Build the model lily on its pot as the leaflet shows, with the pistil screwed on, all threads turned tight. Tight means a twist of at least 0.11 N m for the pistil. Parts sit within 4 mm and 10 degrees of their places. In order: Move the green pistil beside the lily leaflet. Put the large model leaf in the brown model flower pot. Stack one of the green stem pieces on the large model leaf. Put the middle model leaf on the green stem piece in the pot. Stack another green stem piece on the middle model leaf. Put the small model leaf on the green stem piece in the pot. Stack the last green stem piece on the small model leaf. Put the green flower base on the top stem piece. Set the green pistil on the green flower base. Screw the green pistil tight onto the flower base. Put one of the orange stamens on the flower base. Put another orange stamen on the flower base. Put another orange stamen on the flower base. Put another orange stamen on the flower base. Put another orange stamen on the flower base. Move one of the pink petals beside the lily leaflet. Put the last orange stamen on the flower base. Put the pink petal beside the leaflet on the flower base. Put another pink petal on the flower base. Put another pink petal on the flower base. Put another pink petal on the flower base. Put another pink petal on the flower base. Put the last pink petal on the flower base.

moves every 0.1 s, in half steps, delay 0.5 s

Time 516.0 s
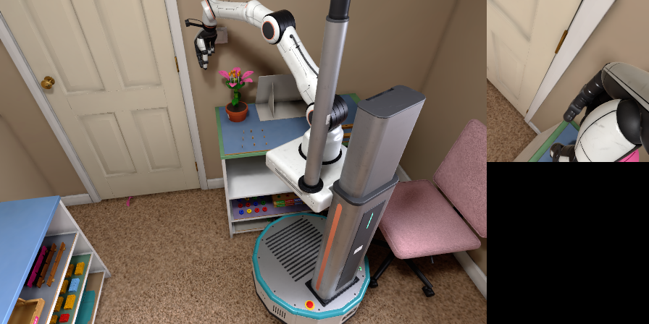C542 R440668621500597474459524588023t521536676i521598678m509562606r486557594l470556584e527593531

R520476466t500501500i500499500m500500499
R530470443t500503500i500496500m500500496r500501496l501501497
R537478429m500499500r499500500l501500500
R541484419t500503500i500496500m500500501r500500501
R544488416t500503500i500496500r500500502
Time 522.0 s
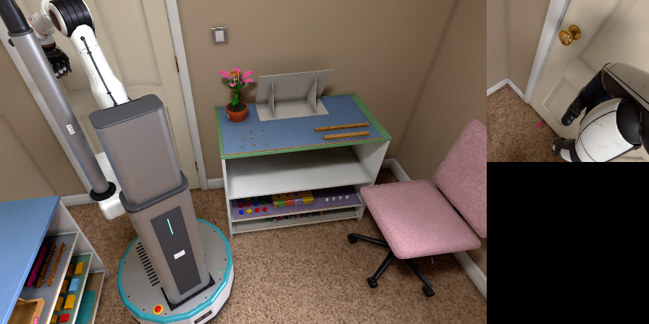C542 R268665573500596474456524587009t521545677i523589678m509562606r486557594l470556584e361568495

hold
hold
hold
R504502498
R504510498e501512499
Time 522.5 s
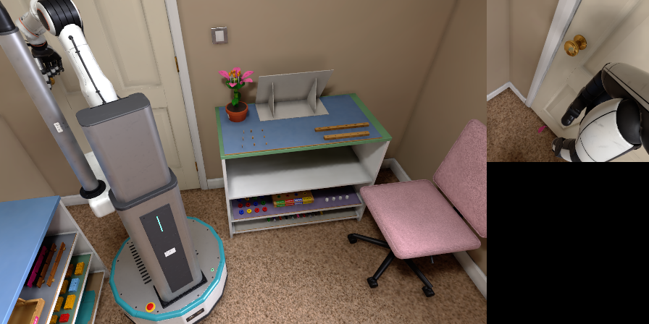C542 R262665574500596474456524587009t521545677i523589678m509562606r486557594l470556584e355568497

R503518500e500524500
R503526500e500532500
R503534500e500538500
R501544499e500542500
R501552499e499544501
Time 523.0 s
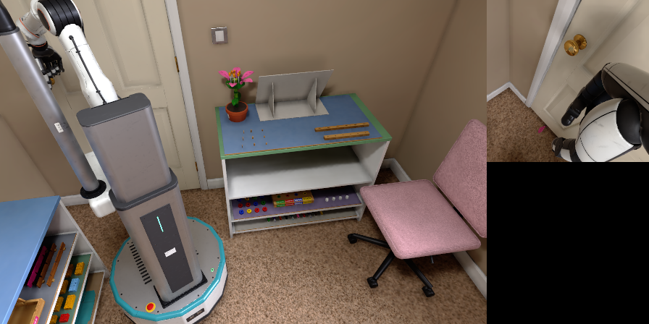C542 R262666574500596474456524587009t521545677i523589678m509562606r486557594l470556584e355569497

R503548500e499542501
R503540500e500540500
R504538498e501540499
R503538497e500540500
R501536499e500540500
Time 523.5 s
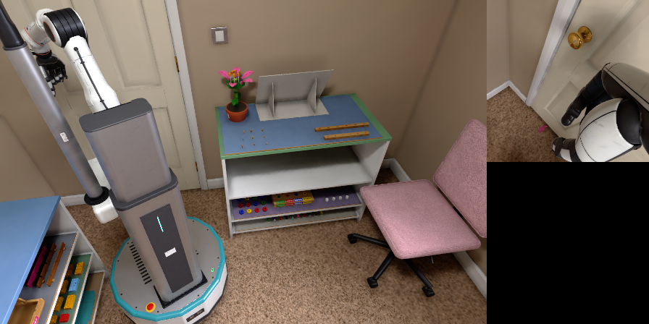C542 R262677574500596474456524587009t521545677i523589678m509562606r486557594l470556584e355579497

R503538500e500542500
R503542500e500542500
R503538500e500540500
R501536499e500540500
R503538500e500540500
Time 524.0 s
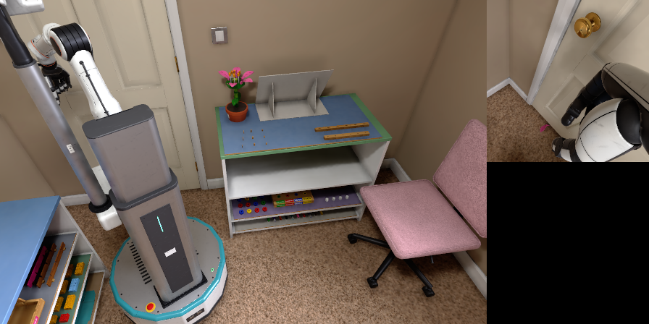C542 R262689574500596474456524587009t521545677i523589678m509562606r486557594l470556584e355590497

R503538500e500540500
R503538500e500540500
R501538499e500540500
R501540499e500540500
R501536499e500540500
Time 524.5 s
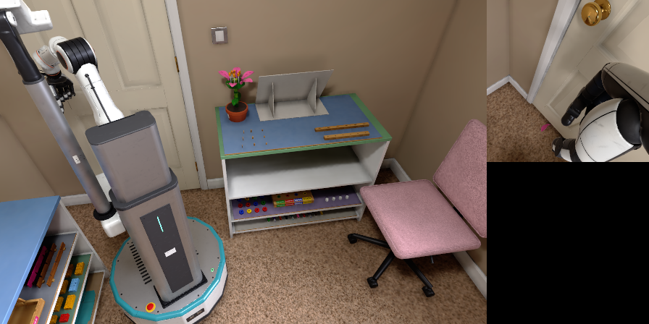C542 R262699574500596474456524587009t521545677i523589678m509562606r486557594l470556584e355599497

R503536500e501540499
R503536500e501540499
R503542500e500542500
R501542499e500542500
R501540499e500542500
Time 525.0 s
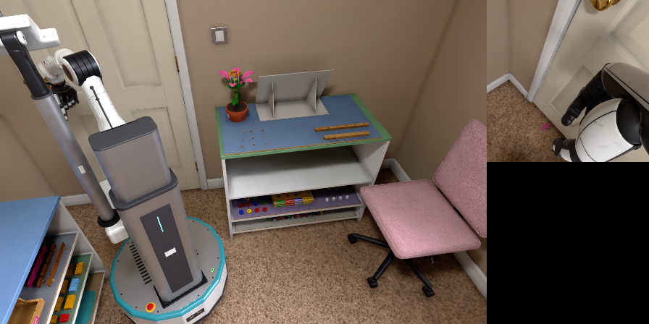C542 R262711574500596473456524587009t521545677i523589678m509562606r486557594l470556584e355613497

R503536500e501540499
R503536500e501540499
R503538500e500542500
R501532499e501540499
R501524499i499500500e503536497
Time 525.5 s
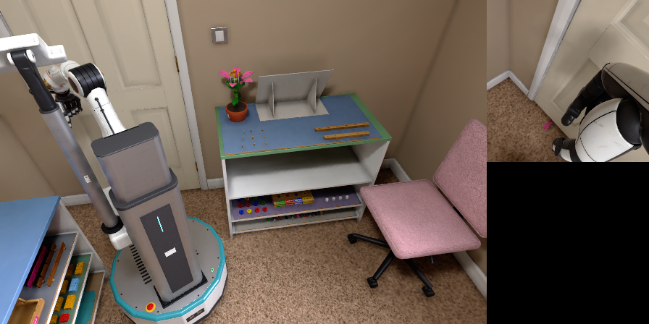C542 R262723574500596473456524587009t521545677i523589678m509562606r486557594l470556584e355624497

R501512499e501522499
R503506500e500510500
hold
hold
hold
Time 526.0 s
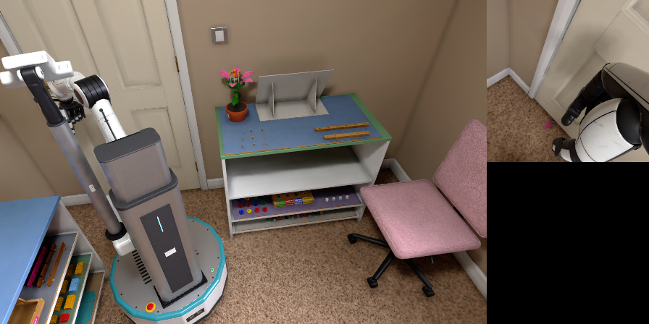C542 R262732574500596474456524587009t521545677i522589678m509562606r486557594l470556584e355635497

hold
R501504499i501500500
R501514499e500516500
R501524499m499500500e500528500
R503532500e500536500
R501536501e500538500
R501546499e499542501
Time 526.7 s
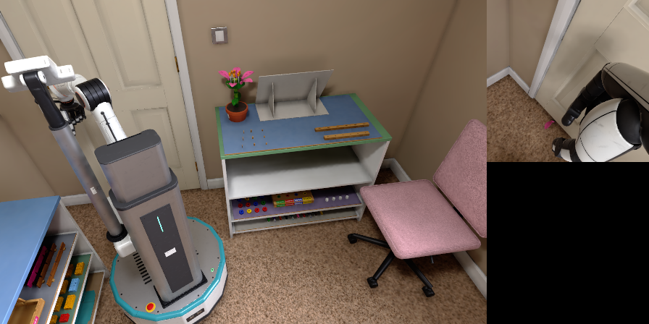C542 R262733574500596474456524587010t521545677i522589678m509562606r486557594l470556584e355636497

R501550499e499542501
R501548499e499542501
R503540500e500540500
R503538500e500540500
R503536500e500540500
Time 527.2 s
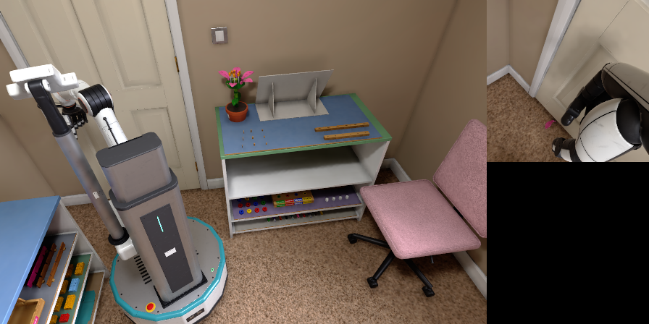C542 R262742574500596474456524587009t521545677i523589678m508562606r486557594l470556584e355645497

R501536499e500540500
R501536499m499500500e500540500
R501540499e500542500
R503542500i501500500e500542500
R503540500e500542500
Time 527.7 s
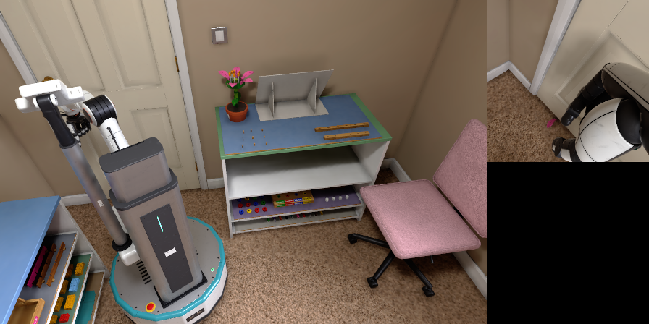C542 R262754574500596473456524587009t521545677i523589678m508562606r486557594l470556584e355657497

R500536500e500540500
R500538500i501501500e500540500
R503540500e500542500
R503538500m499500500e500542500
R501540499e500542500
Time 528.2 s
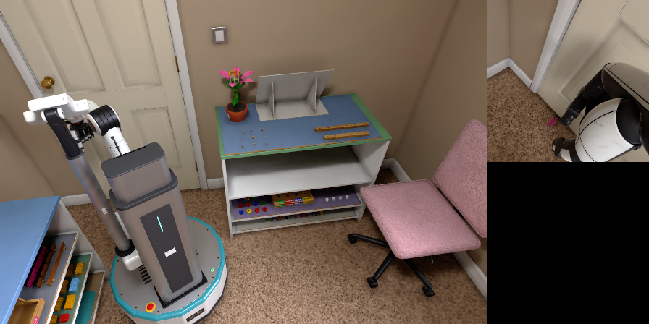C542 R262766574500596473456524587009t521545677i524589678m507562606r486557594l470556584e355668497

R501542499e500542500
R501540499e500542500
R503538500e500542500
R503538500e500542500
R500540500i501500500e500542500
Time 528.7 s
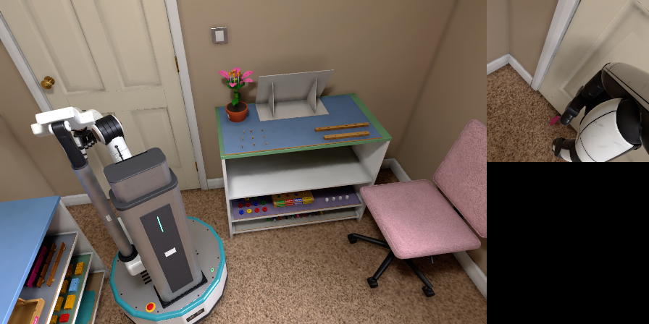C542 R262777574500596474456524587010t521545677i525589678m506562606r486557594l470556584e355679497

R500542500e499544501
R501540499e500542500
R503540500e500542500
R503536500e501542499
R501526499e503540497
